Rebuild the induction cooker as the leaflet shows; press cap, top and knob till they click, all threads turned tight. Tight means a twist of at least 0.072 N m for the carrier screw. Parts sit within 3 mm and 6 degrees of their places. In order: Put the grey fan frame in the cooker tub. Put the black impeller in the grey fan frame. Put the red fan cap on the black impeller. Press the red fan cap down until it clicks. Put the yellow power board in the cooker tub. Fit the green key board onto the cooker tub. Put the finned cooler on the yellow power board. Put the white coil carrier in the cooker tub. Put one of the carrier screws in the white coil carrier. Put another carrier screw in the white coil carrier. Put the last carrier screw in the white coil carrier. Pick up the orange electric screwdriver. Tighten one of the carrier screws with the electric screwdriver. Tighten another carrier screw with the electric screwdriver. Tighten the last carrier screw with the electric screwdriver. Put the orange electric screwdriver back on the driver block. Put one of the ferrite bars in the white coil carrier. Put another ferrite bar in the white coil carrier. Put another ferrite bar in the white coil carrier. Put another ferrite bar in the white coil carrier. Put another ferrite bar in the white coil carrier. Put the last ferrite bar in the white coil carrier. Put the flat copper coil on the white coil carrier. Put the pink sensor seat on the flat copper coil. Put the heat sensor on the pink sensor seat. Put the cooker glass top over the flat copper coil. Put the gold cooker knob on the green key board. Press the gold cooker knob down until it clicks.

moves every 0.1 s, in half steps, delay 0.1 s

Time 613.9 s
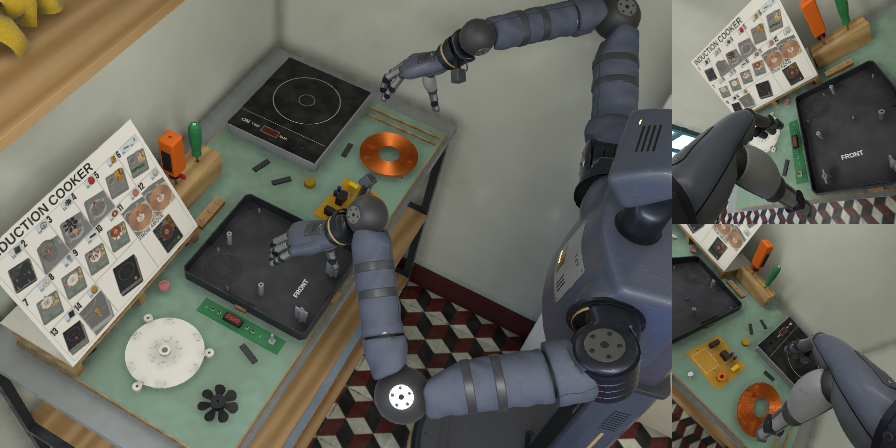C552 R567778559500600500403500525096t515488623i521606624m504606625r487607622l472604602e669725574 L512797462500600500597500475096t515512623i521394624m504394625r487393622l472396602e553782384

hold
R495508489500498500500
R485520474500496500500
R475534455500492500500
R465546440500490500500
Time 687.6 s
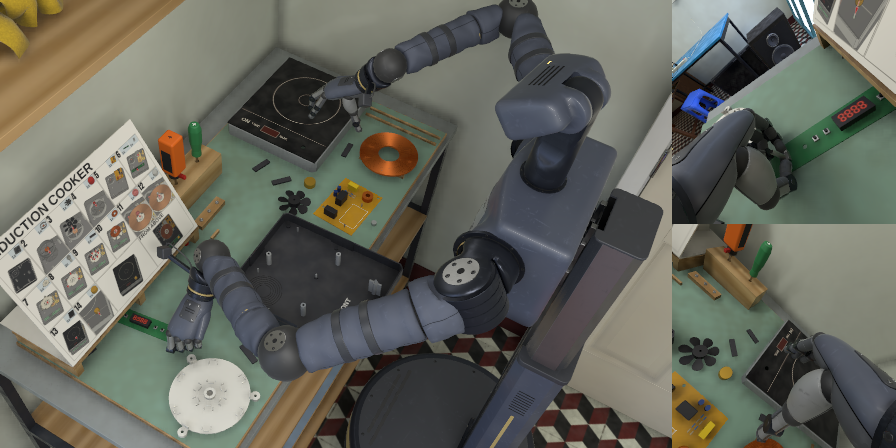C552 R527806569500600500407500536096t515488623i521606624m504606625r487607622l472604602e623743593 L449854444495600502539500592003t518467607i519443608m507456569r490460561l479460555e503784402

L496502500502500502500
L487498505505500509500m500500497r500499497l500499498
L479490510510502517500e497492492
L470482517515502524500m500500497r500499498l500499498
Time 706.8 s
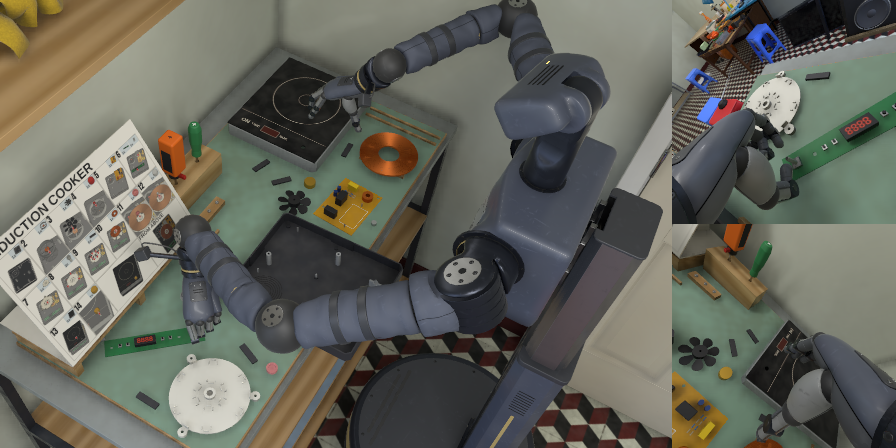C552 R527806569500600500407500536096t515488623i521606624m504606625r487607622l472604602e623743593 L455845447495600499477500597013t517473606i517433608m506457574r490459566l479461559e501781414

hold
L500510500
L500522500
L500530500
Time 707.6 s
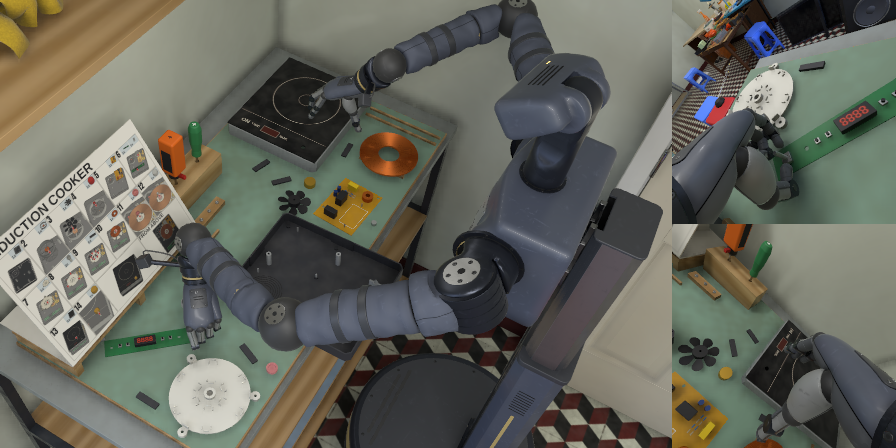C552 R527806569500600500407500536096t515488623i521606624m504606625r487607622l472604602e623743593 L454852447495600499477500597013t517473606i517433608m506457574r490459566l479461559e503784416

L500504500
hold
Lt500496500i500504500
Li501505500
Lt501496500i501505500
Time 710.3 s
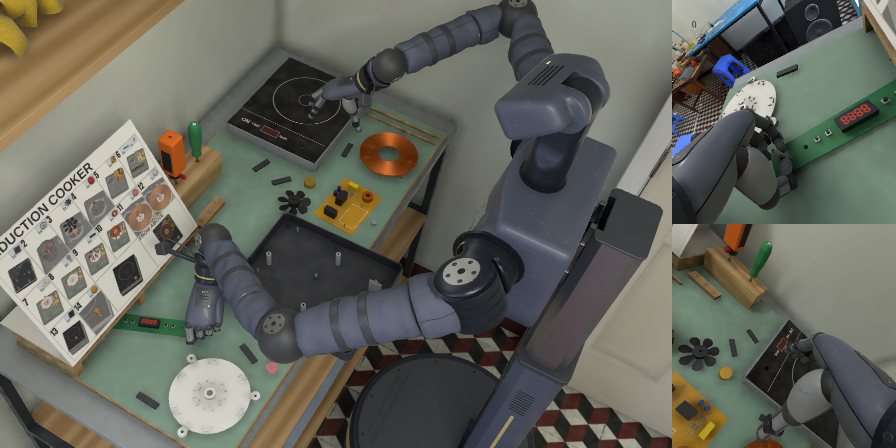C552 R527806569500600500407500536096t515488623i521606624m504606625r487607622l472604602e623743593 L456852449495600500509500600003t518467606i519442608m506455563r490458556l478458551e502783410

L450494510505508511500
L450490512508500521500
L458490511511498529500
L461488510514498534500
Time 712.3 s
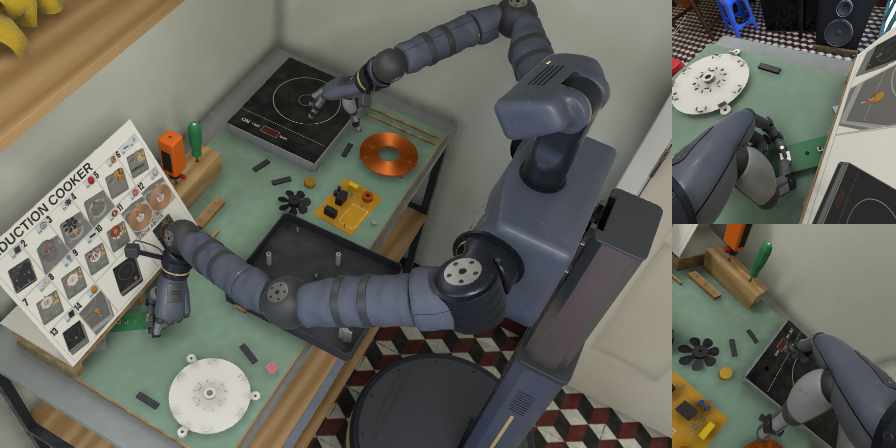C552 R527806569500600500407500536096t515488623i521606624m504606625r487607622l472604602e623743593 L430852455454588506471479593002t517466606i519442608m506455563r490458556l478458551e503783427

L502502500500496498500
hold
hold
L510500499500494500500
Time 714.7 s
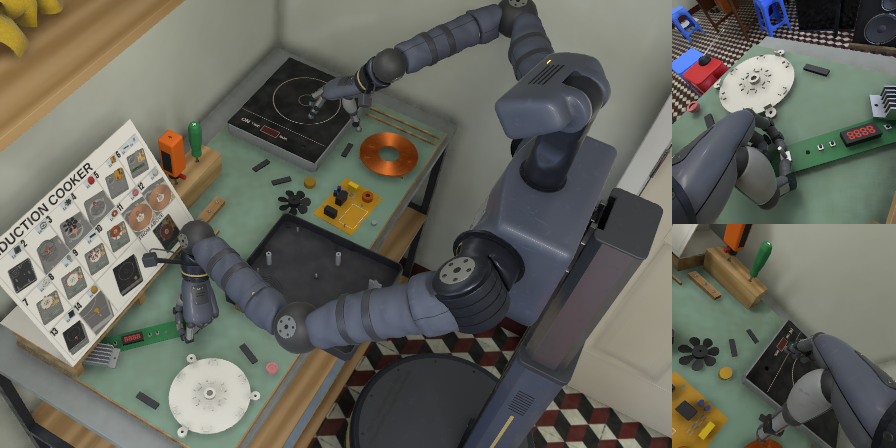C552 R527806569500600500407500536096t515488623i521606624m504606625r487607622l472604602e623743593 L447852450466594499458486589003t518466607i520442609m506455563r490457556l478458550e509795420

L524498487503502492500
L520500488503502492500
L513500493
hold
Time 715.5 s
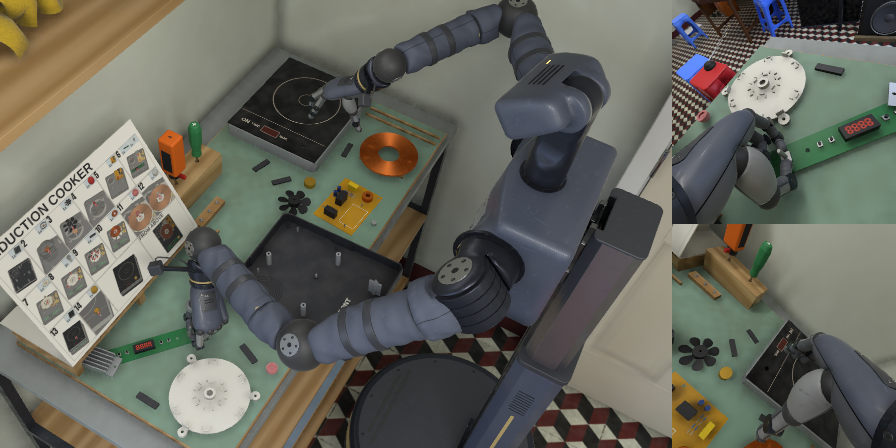C552 R527806569500600500407500536096t515488623i521606624m504606625r487607622l472604602e623743593 L453853447471596501459486590003t518467607i520443608m506455563r490457556l478458550e511797413

L527500511503508488500e497498490
L529498513501512488500e492490485
L527498513501518490500e494490485
L523500513501522492500t502484491e498496486
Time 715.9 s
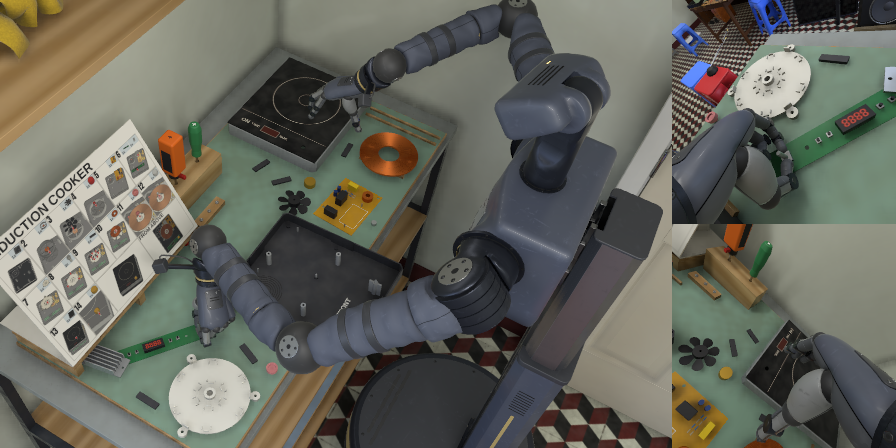C552 R527806569500600500407500536096t515488623i521606624m504606625r487607622l472604602e623743593 L458853449478597504462487592003t519467607i520443608m506455563r490457556l478458550e510797412

L505500513500526498500e497496492
L485498508498526504500e494492497
L481496506497522506500
L485498504497516506500
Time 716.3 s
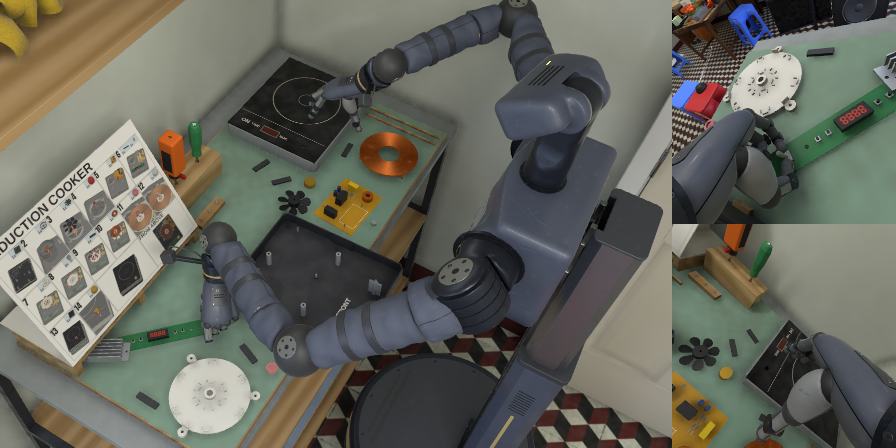C552 R527806569500600500407500536096t515488623i521606624m504606625r487607622l472604602e623743593 L460852452482598508480489597003t520467607i519443608m506455563r490457556l478458550e509795410

hold
hold
hold
L511502493500502496500
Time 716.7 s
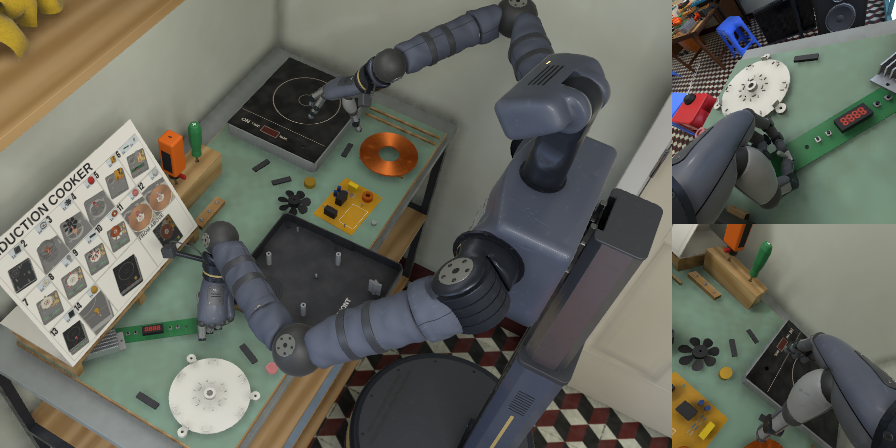C552 R527806569500600500407500536096t515488623i521606624m504606625r487607622l472604602e623743593 L458852453480598508488490599003t520467607i519443608m506455563r490457556l478458550e509795410

L524502487499502492500
L530500483499502490500
L530500483499502490500
L530500483499504490500e499496476
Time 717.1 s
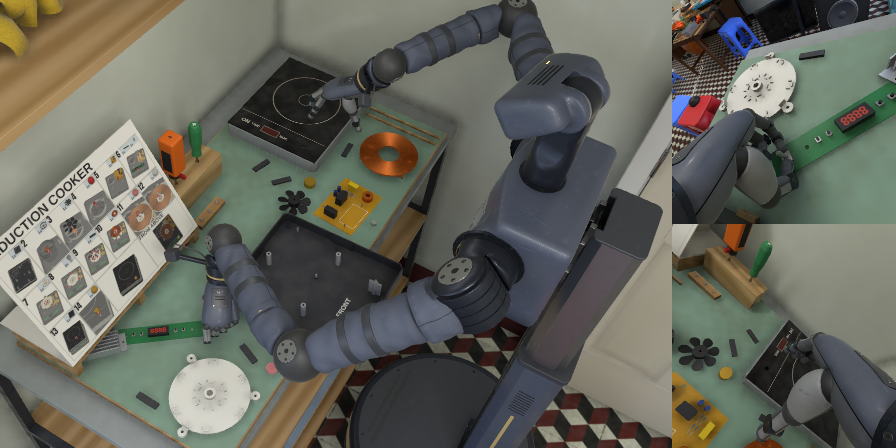C552 R527806569500600500407500536096t515488623i521606624m504606625r487607622l472604602e623743593 L462852451484598508488490599003t520467607i520443608m506455563r490457556l478458550e510796407

L532498486499504490500e493484473
L530494485499502490500t501484490i502514491e491480473
L530494485501502490500e491480475
L530494485501502490500e493482475
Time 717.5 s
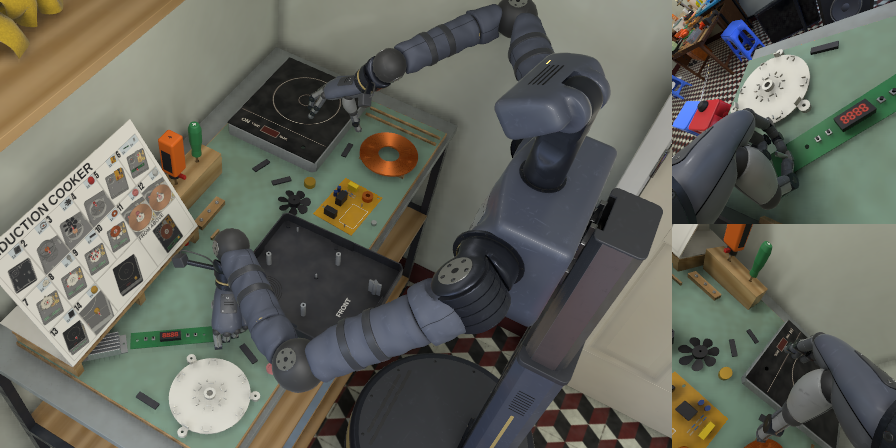C552 R527806569500600500407500536096t515488623i521606624m504606625r487607622l472604602e623743593 L469852447491599508490491599003t520467607i519443608m506455563r490457556l478458550e509794401

L526494487501502490500e494484479
L515496494e497492490
Le498498498
hold
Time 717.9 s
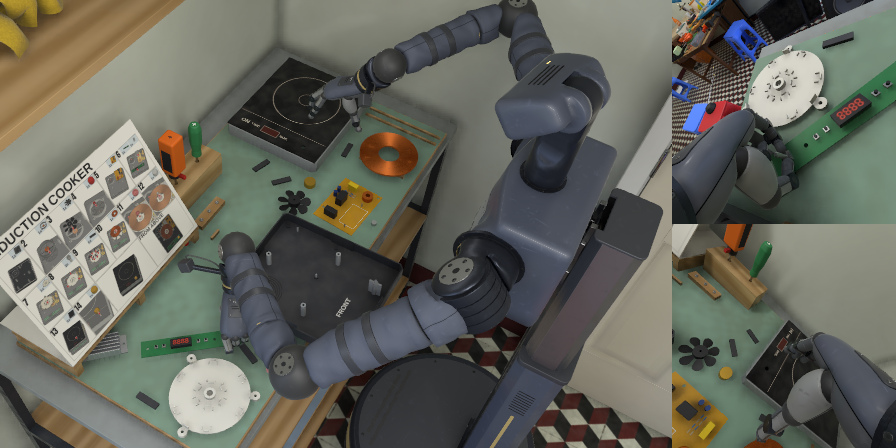C552 R527806569500600500407500536096t515488623i521606624m504606625r487607622l472604602e623743593 L474851445497600509491491599003t520467607i518443608m506455563r490457556l478458550e508791397

hold
L496500500498508500500
L494502501498518502500
L489502505498528502500t499484490
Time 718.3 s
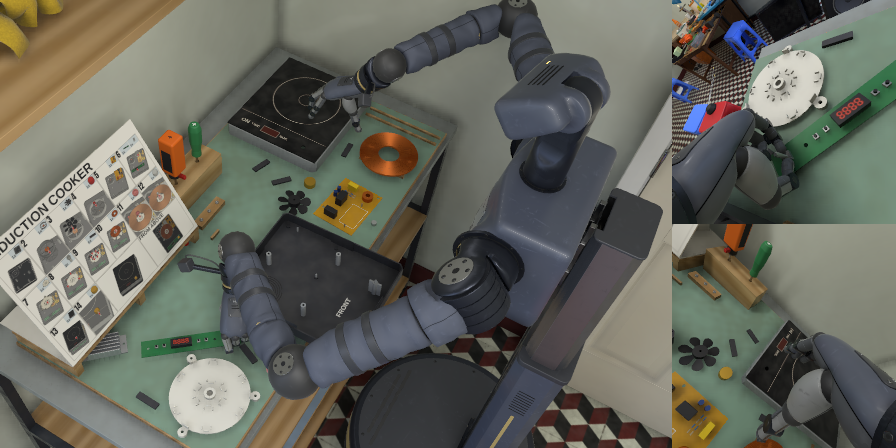C552 R527806569500600500407500536096t515488623i521606624m504606625r487607622l472604602e623743593 L474851445498600508493492599003t520467607i518443608m506455563r490457556l478458550e508790397

L485502506496532502500
L479502508496530504500
L471502511498524504500
L456500517500512504500
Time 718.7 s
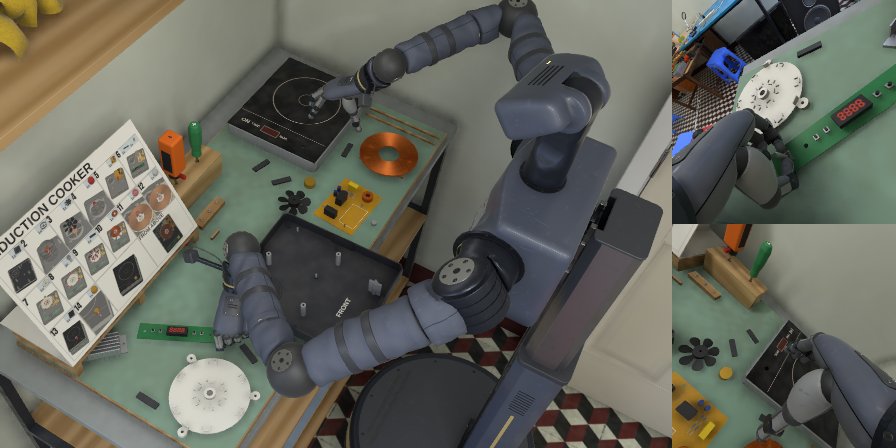C552 R527806569500600500407500536096t515488623i521606624m504606625r487607622l472604602e623743593 L471852446498600506514494599003t520467607i518443608m506455563r490457556l478458550e507789397

L443500522502500504500
L439498523501494506500
L441498521503492510500e489488543
L444496518504486521500e492490533
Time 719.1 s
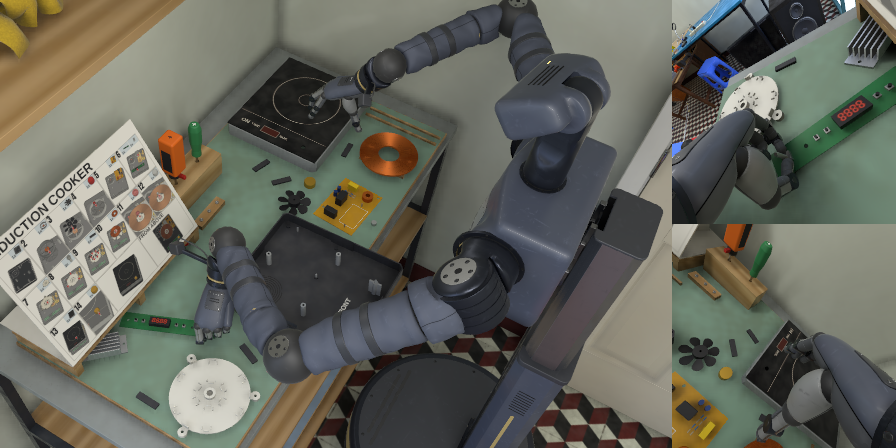C552 R527806569500600500407500536096t515488623i521606624m504606625r487607622l472604602e623743593 L460852450495600506518495598003t520467607i518443608m506455563r490457556l478458550e505788404

L446494512507482527500
L450494512507480529500
L448494510507478529500
L452500511507476525500
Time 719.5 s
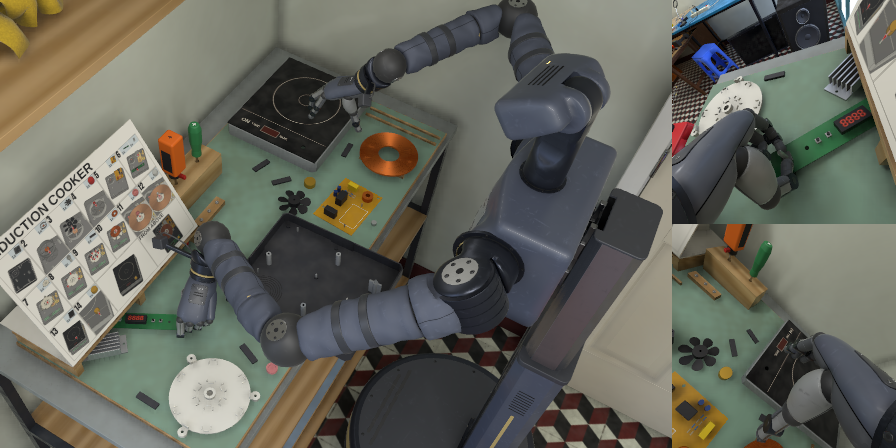C552 R527806569500600500407500536096t515488623i521606624m504606625r487607622l472604602e623743593 L447851453477597508507493600003t519467607i518443608m506455563r490457556l478458550e504787411

L457506509508472519500
L461510506507470513500
L468512502507468511500
L487506494507468507500
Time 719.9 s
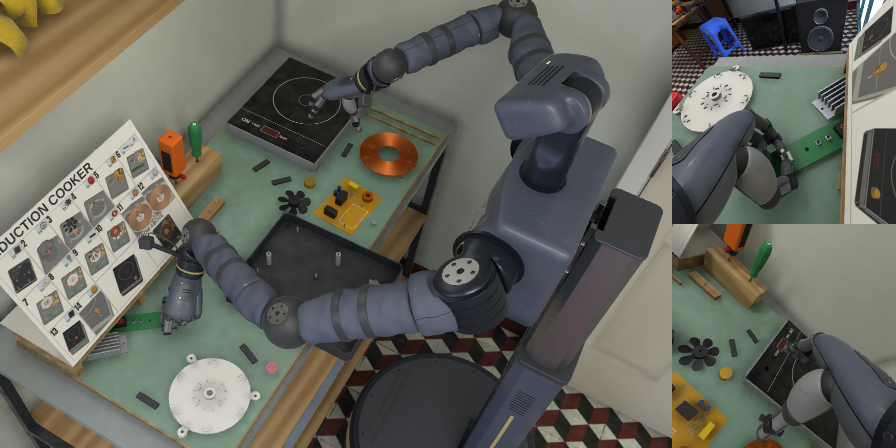C552 R527806569500600500407500536096t515488623i521606624m504606625r487607622l472604602e623743593 L438851455463593507491489599003t519467607i518443608m506455563r490457556l478458550e504787421

L506500487506468501500
L518500482504476496500
L526500485502484496500
L530500483503490494500
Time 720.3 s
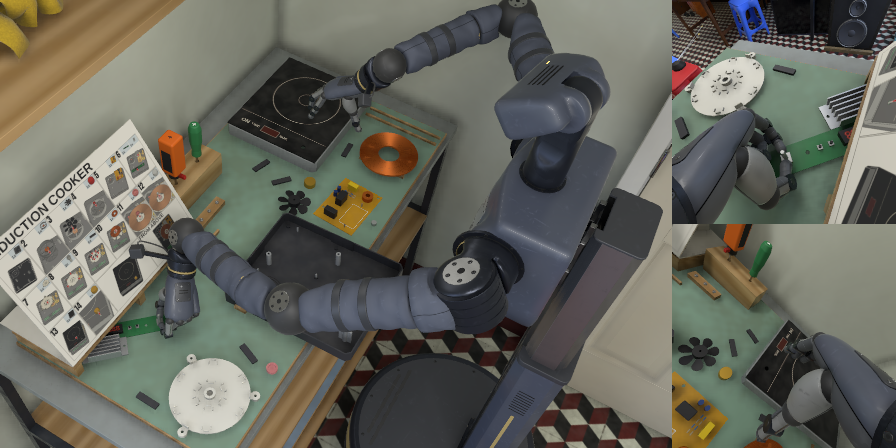C552 R527806569500600500407500536096t515488623i521606624m504606625r487607622l472604602e623743593 L436852453460592502468484593003t517467608i518443608m506455563r490457556l478458550e505786425

L530500483501494492500e500504468
L530502485501496492500e500502470
L532500486501498492500t501483489i503514491
L532500486501498490500
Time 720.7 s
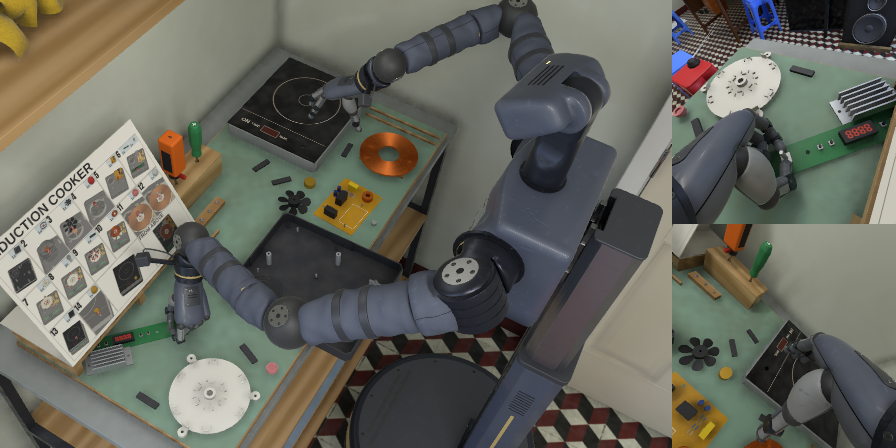C552 R527806569500600500407500536096t515488623i521606624m504606625r487607622l472604602e623743593 L443852450464593501462484591003t517467608i518443608m506455563r490457556l478458550e505788418

L532500486501498490500
L530500485501498492500
L525500489503498494500
L517502492
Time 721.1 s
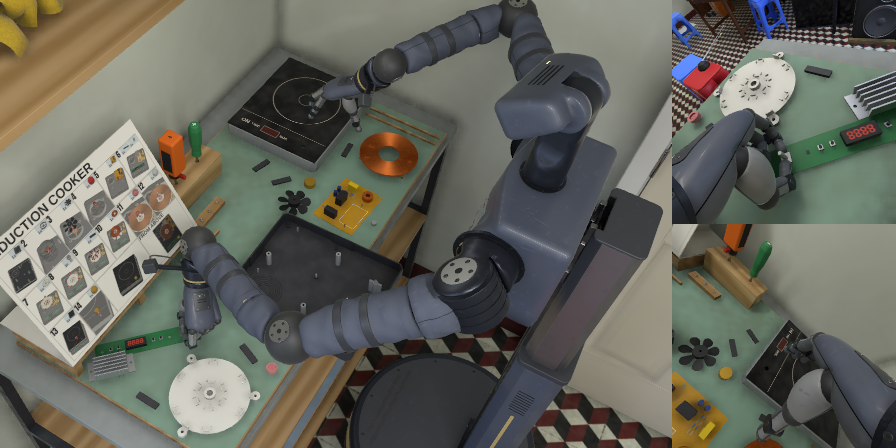C552 R527806569500600500407500536096t515488623i521606624m504606625r487607622l472604602e623743593 L450852447469595502460486591003t517467607i519443609m506455563r490457556l478458550e506790412

L506502499500500498500
hold
L500500500
hold
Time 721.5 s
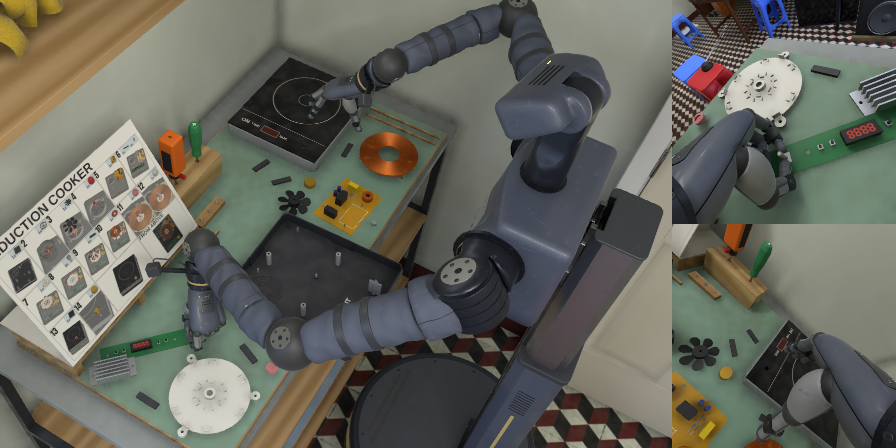C552 R527806569500600500407500536096t515488623i521606624m504606625r487607622l472604602e623743593 L452852446471596502460486590003t517467607i519443608m506455563r490457556l478458550e506790410

L500500500500500498500
L507498505500508496500
L517492512501516492500
L528484519502524486500
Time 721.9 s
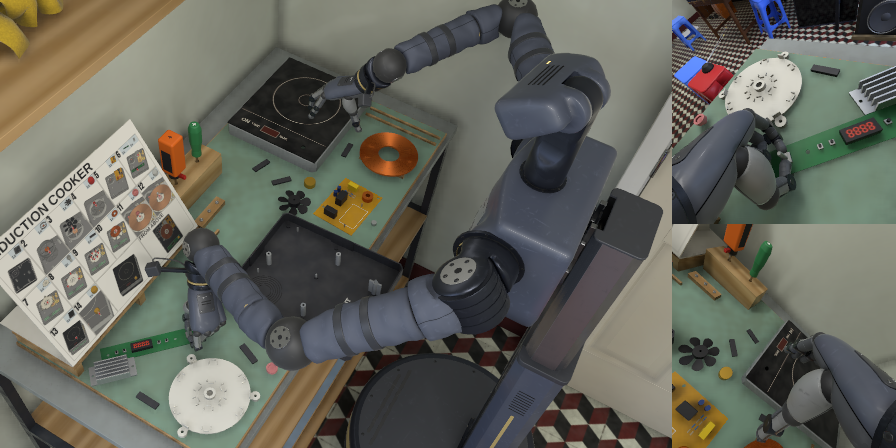C552 R527806569500600500407500536096t515488623i521606624m504606625r487607622l472604602e623743593 L453852447473596503462486591003t517467607i519443608m506455563r490457556l478458550e506790410

L537478525502530482500
L549470532502532480500
L554464539503530478500e488478497
L555464543501530478500e477460503
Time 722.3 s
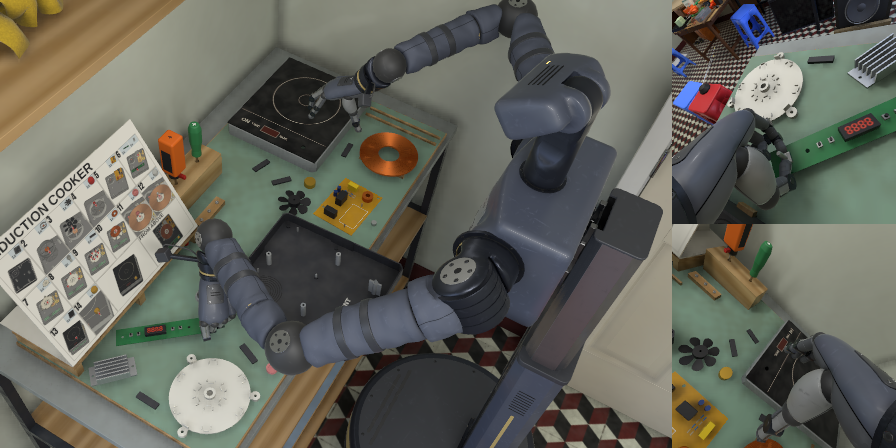C552 R527806569500600500407500536096t515488623i521606624m504606625r487607622l472604602e623743593 L461848452485599508480489597003t517467607i519443608m506455563r490457556l478458550e506790408

L553470544500532482500e477458509
L553480550499536488500e486474518
L548488556501538494500e495488528
L545494560500538496500e498496532
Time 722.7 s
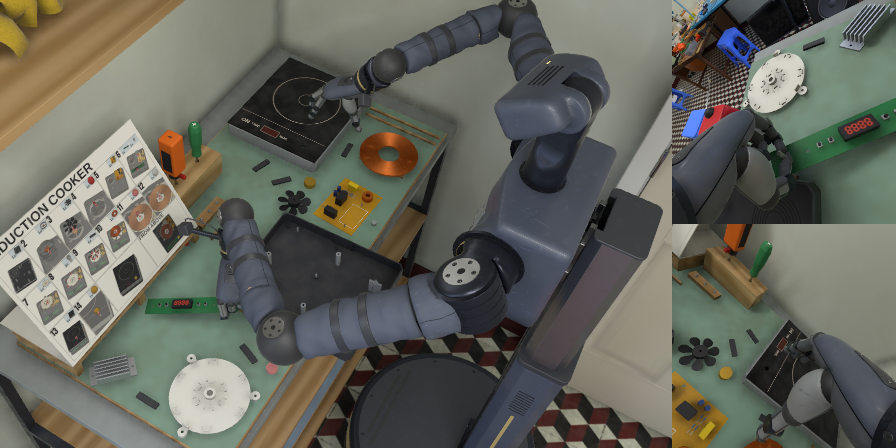C552 R527806569500600500407500536096t515488623i521606624m504606625r487607622l472604602e623743593 L473842462500599510502490599003t517467607i519443608m506455563r490457556l478458550e502783410

L539496559500538496500
L526498553500540498500
L508498549500538500500
L493502541502528500500
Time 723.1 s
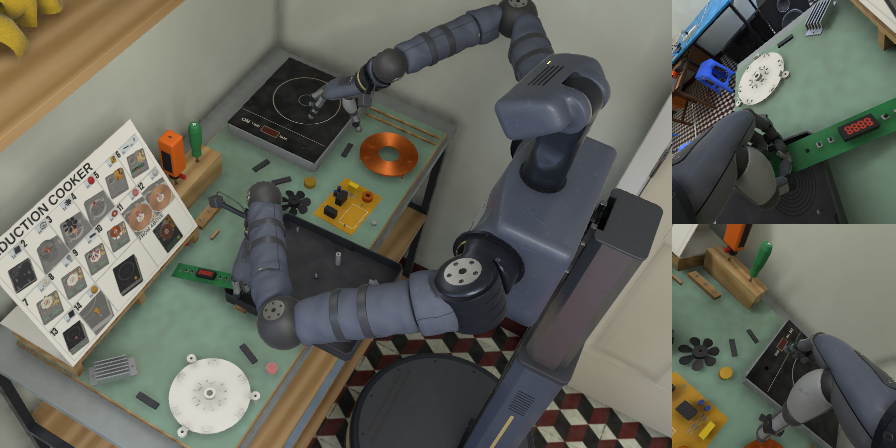C552 R527806569500600500407500536096t515488623i521606624m504606625r487607622l472604602e623743593 L481841474505599509530489595003t517467607i519443608m506455563r490457556l478458550e502782417

L482506534504520502500
L470510529505510505500
L461512528507502505500
L461514526507500505500
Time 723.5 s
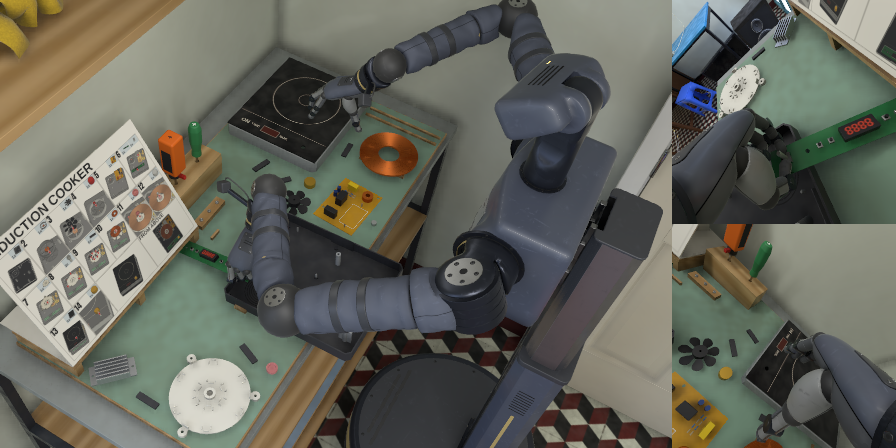C552 R527806569500600500407500536096t515488623i521606624m504606625r487607622l472604602e623743593 L478842482505599510545488588003t517467607i519443608m506455563r490457556l478458550e502781422

L465512520507500505500
L480506512
L494500503502500502500t503483489i503514492
hold
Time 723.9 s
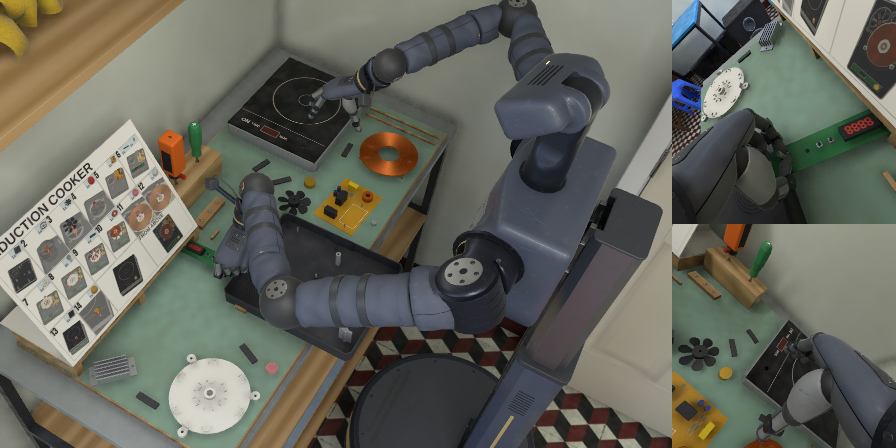C552 R527806569500600500407500536096t515488623i521606624m504606625r487607622l472604602e623743593 L471845486503599515545486588003t517467607i519443608m506455563r490457556l478458550e502781426

hold
hold
hold
hold
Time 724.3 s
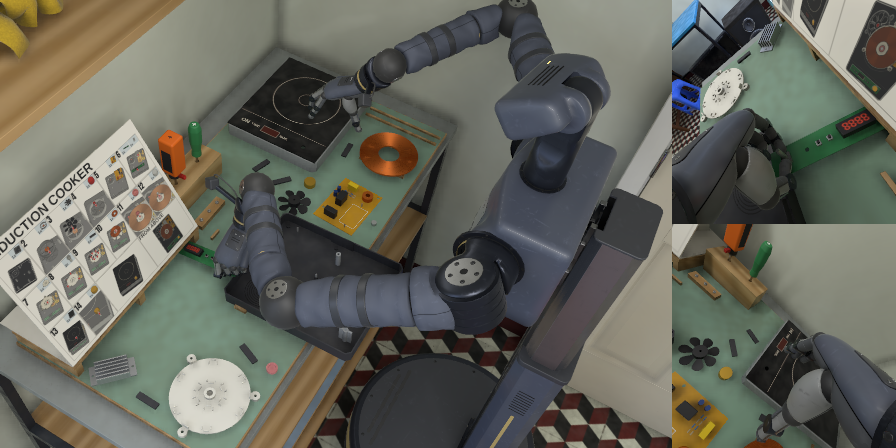C552 R527806569500600500407500536096t515488623i521606624m504606625r487607622l472604602e623743593 L471844487502599515546486588003t517466607i518442609m506455563r490457556l478458550e502781426

hold
L498500500
L489506507506496501500e500496504
L478514516512494501500e501498506
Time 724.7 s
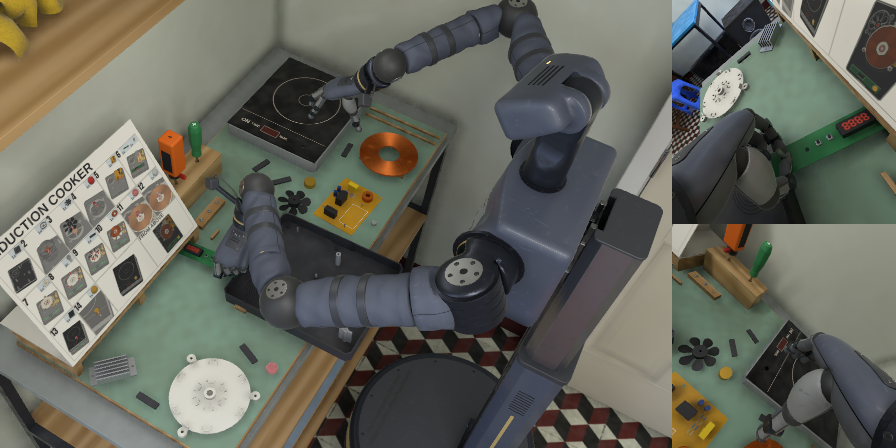C552 R527806569500600500407500536096t515488623i521606624m504606625r487607622l472604602e623743593 L470844486502599515546486588003t517466607i518442609m506455563r490457556l478458550e502781426

L472518519516492502500
L471518521520492500500
L471514521520494500500
L474512517518494502500
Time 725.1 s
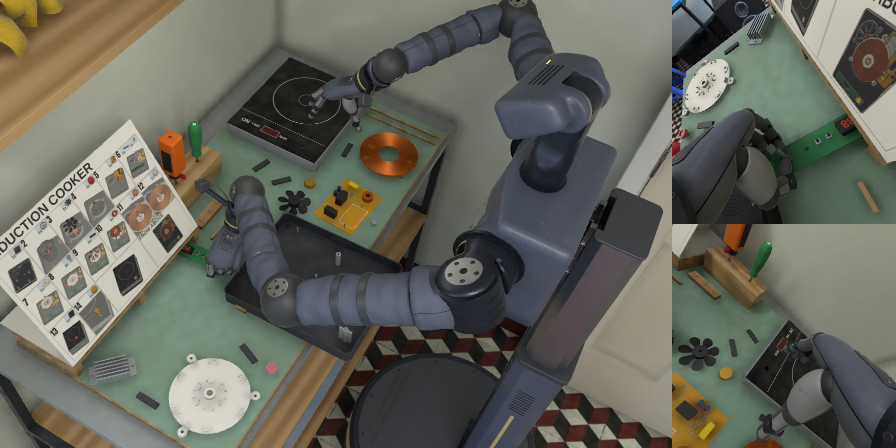C552 R527806569500600500407500536096t515488623i521606624m504606625r487607622l472604602e623743593 L466847490500597524542478588003t518466607i518442609m506455563r490457556l478458550e503782427

L483508508512484503500
L490504499506474503500
L488500497503478506500
L482500496505488513500
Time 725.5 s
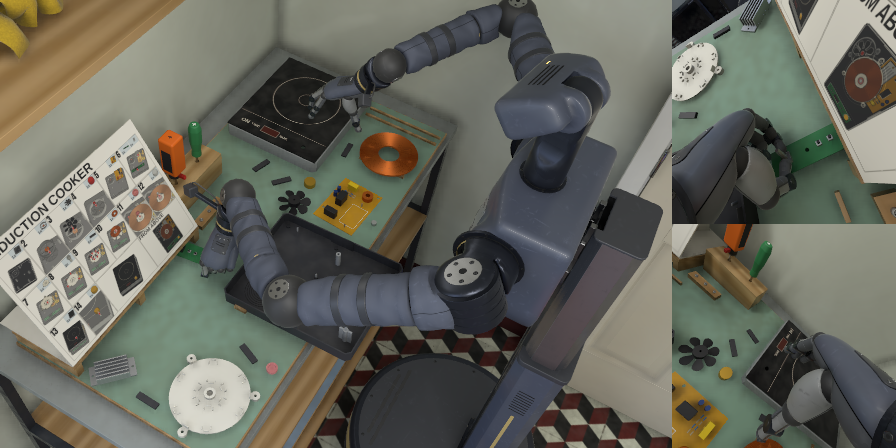C552 R527806569500600500407500536096t515488623i521606624m504606625r487607622l472604602e623743593 L461850493495594534531469590002t517466607i518442609m506455563r490457556l478458550e504783428

L474504497510502521500t503485490i504515489
L466506498511512529500
L464504500514508532500e495504473
L465504504517500530500
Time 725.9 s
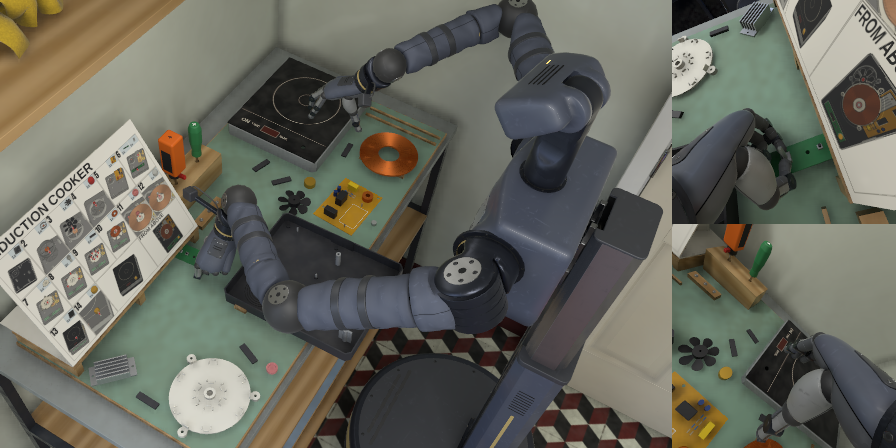C552 R527806569500600500407500536096t515488623i521606624m504606625r487607622l472604602e623743593 L456850493483591538533468589002t517466606i518442610m506455563r490457556l478458550e504784425

L467502506512500521500
L469504506505502511500
L467504508500504504500
L471506509496504500500
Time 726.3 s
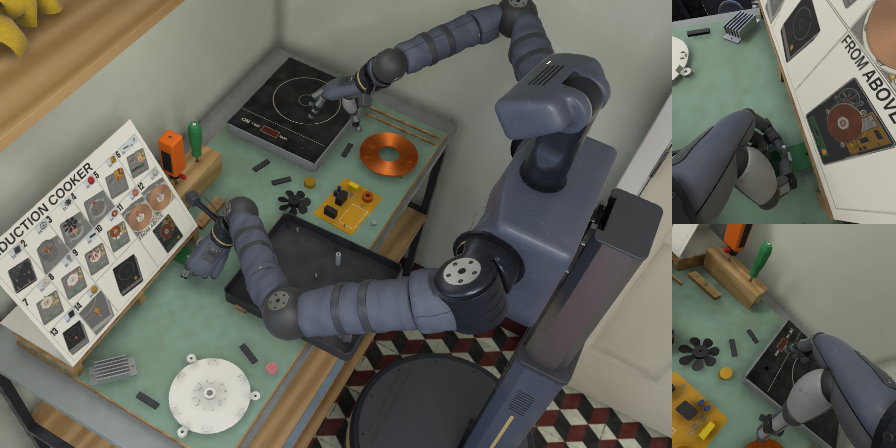C552 R527806569500600500407500536096t515488623i521606624m504606625r487607622l472604602e623743593 L448851494469583546541468585002t518466606i518442609m506455563r490457556l478458550e504785423

L483506506
L494504501
hold
hold
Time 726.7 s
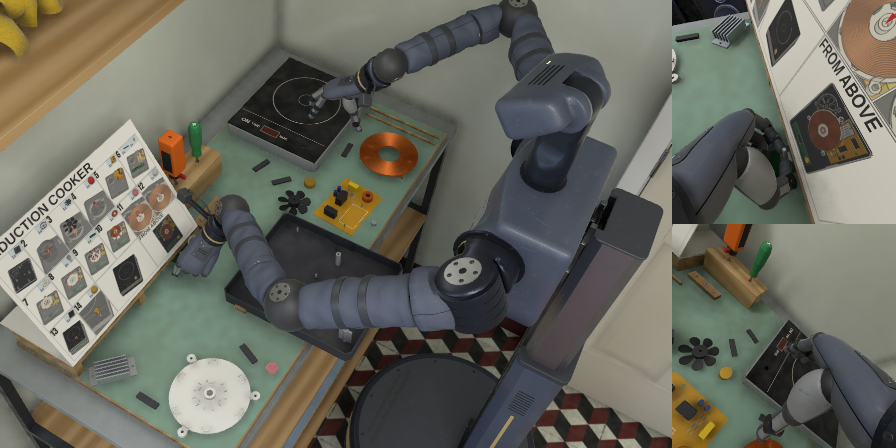C552 R527806569500600500407500536096t515488623i521606624m504606625r487607622l472604602e623743593 L443851495469584546543469585003t518467607i518442608m506455563r490457556l478458550e504785426

L499504494496502502500
L499504490487504505500
L500506486481502508500
L499506488477502511500
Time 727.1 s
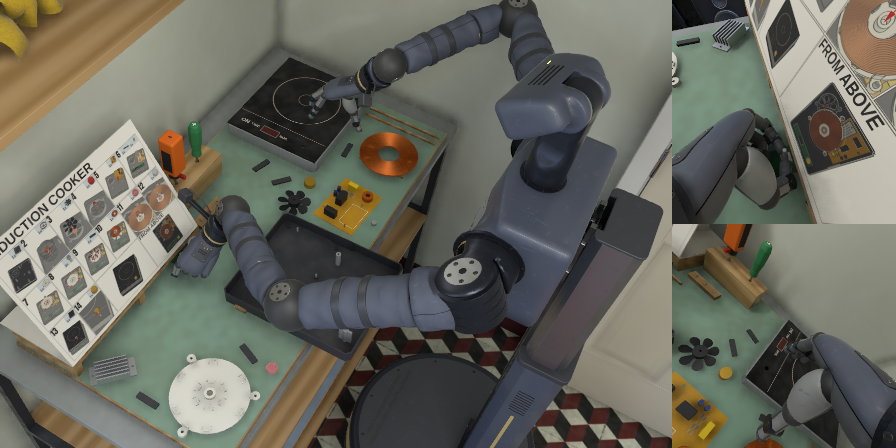C552 R527806569500600500407500536096t515488623i521606624m504606625r487607622l472604602e623743593 L443852494469585543545473585003t518467607i518442608m506455563r490457556l478458550e504785427

L501508492474502513500
L504508496474500513500
L504506498481498510500
L502508498487498507500t500488493i502511494
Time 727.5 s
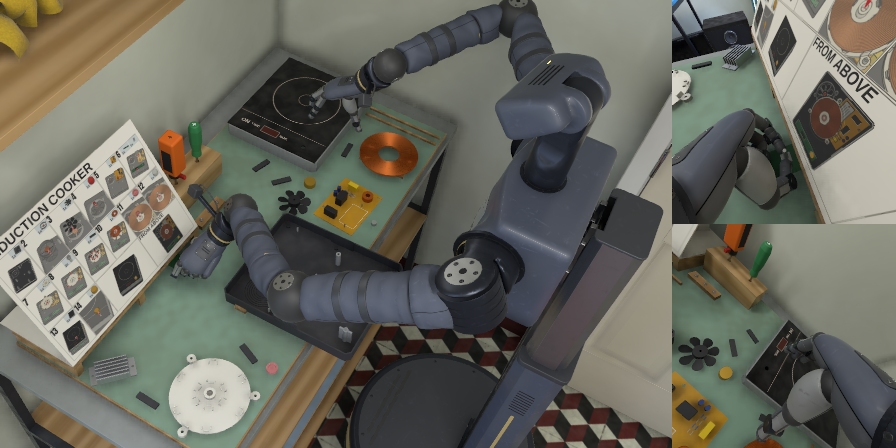C552 R527806569500600500407500536096t515488623i521606624m504606625r487607622l472604602e623743593 L443852492461588528547493588003t518467607i518442608m506455563r490457556l478458550e506785432

L500508498492500503500t500496498i501504498
Lt500501501i500499500
Lt500503501i500498500
Lt499504500i499496500
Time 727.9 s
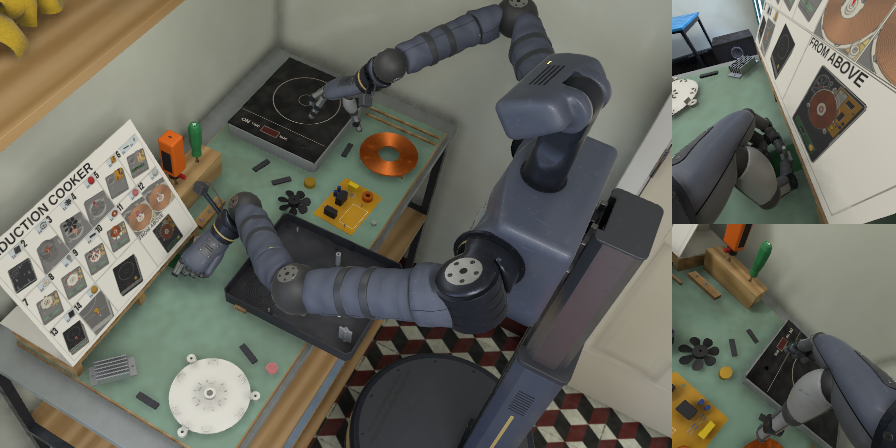C552 R527806569500600500407500536096t515488623i521606624m504606625r487607622l472604602e623743593 L443853492458588522547500588003t519467607i518442608m506455563r490457556l478458550e507785436

Lt499505502i499496500
Lt499504501i499495500m500501505r500502503l500501503
Lt499503500m500502507r500503504
Lt499502499m500502507r500502506l501502506
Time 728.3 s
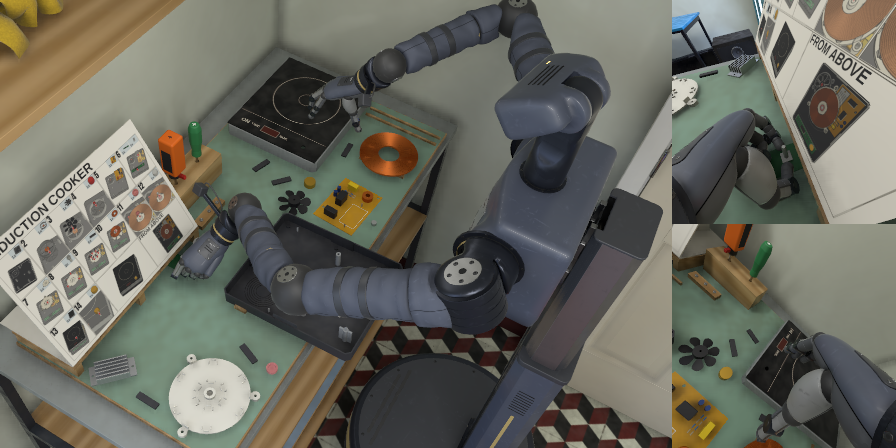C552 R527806569500600500407500536096t515488623i521606624m504606625r487607622l472604602e623743593 L443853492459588522547500588010t518471608i518437608m506456564r490458557l478459551e507786436

L496502504m500500506l501501503
L493502505t500496500i501505500m500499505r500500506l501501505
L495502505r500500504
Lt500496500i501505500
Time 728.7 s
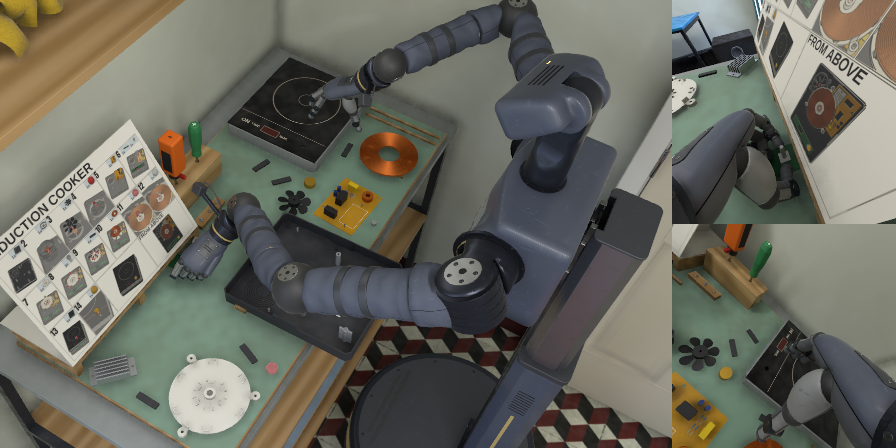C552 R527806569500600500407500536096t515488623i521606624m504606625r487607622l472604602e623743593 L442853492459588522547500588010t518472606i518436608m506457573r490460564l479461557e507786437

Lt500497500i501505500
Lt500497500i500500499
Lt499497500
Lt500499499i500504498
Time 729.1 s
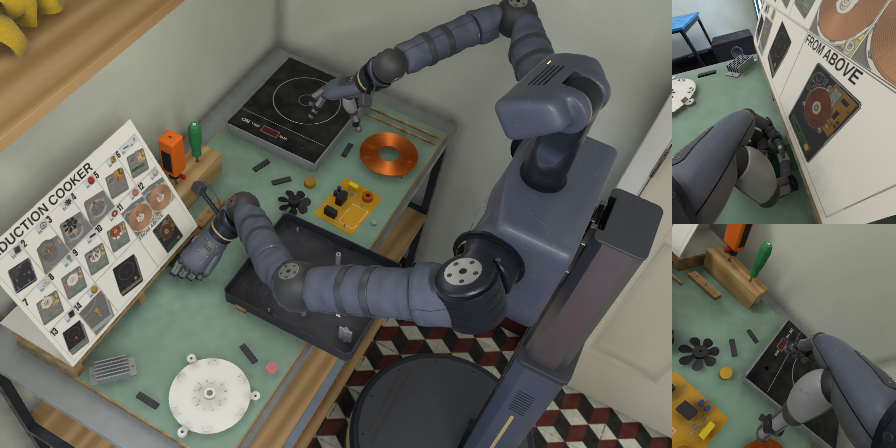C552 R527806569500600500407500536096t515488623i521606624m504606625r487607622l472604602e623743593 L442854493459588522547500588004t518467607i519440608m506456574r490460566l479461559e507786437

Lt500494496i501511495m500500497r500500497l500500498
Lt501489493i503515492
Lt501488494i503513493m500500497r500500497l501500497
Lt500490495i502511494m500500497r500500497
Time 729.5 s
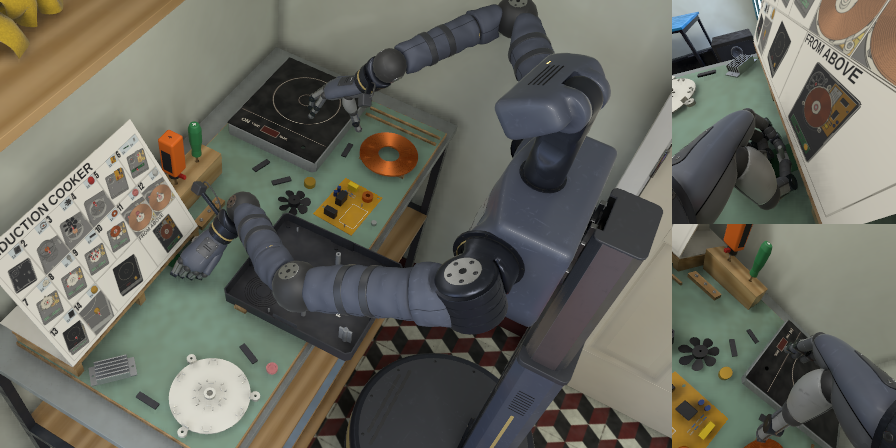C552 R527806569500600500407500536096t515488623i521606624m504606625r487607622l472604602e623743593 L442854493459588522547500588003t518467606i518442607m507456572r490460564l479461557e508786437

Lt500492496i502510495m500500497l501499498
Lt500490495i502511494m500500497r500500497l500499498
Lt501489494i503512493m500500497l500500498
Lt501487493i503514492m500500497r500499497l500500498
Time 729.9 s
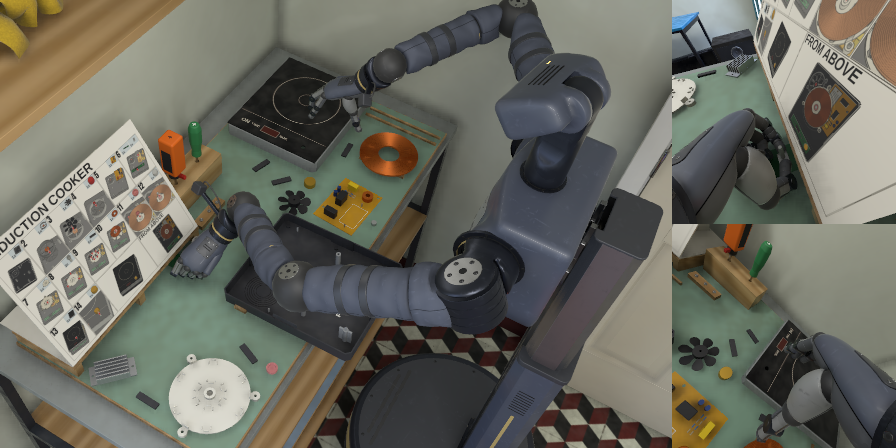C552 R527806569500600500407500536096t515488623i521606624m504606625r487607622l472604602e623743593 L442854493459588522547500588003t518467606i518442608m507456568r490460560l479460554e508786437

Lt500489494i500512493m500500497r500499497l500499498
L500500498500508498500t500493496i497508495m500500497l500499498e491492489
L500500496498516498500t502492495i502511493r500499498l500499498
L499500494498526498500t502490494i503512493m500499498
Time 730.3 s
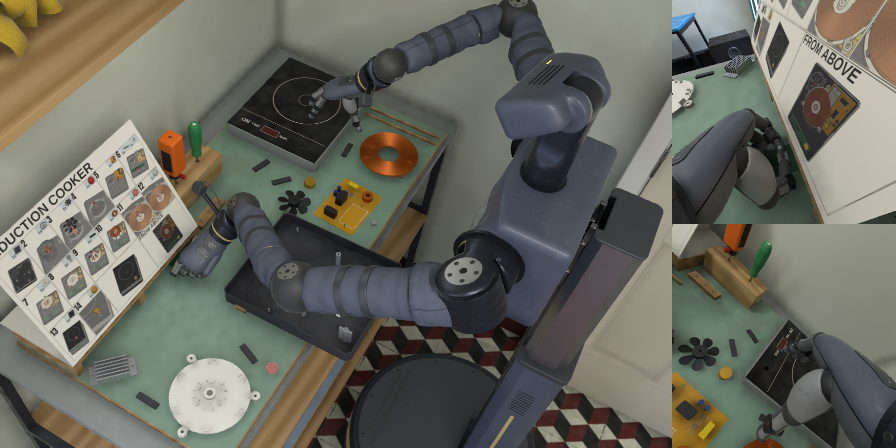C552 R527806569500600500407500536096t515488623i521606624m504606625r487607622l472604602e623743593 L442853493460589523550500586002t517466606i518442608m507456564r490459557l478459552e507785436

L501500492498534496500t501494496i502508495r500499499l500499499
L503498490498532496500t500496497i500507496m500499499r500499499
L507498491498526498500t499495497
L509498489500518500500t500496497r499499499
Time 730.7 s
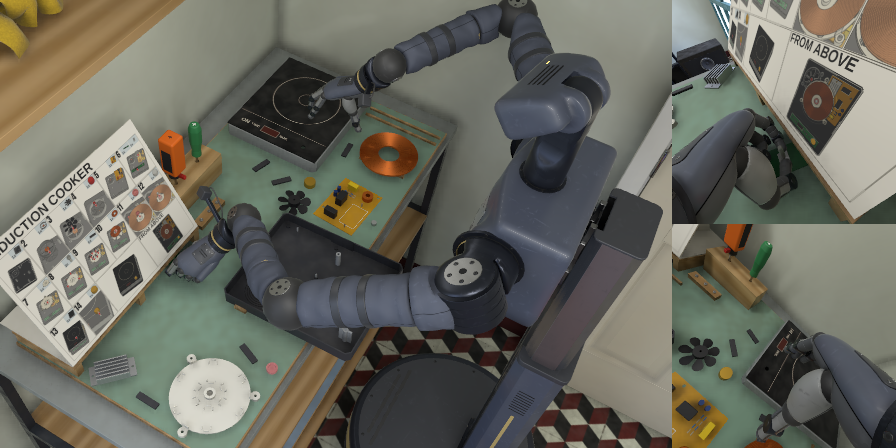C552 R527806569500600500407500536096t515488623i521606624m504606625r487607622l472604602e623743593 L443853491467590529566500575003t518466606i520442608m507455562r490458556l478458551e504784427

L512500485500512500500
L514500484500508500500
L512500483500506500500
L507500489
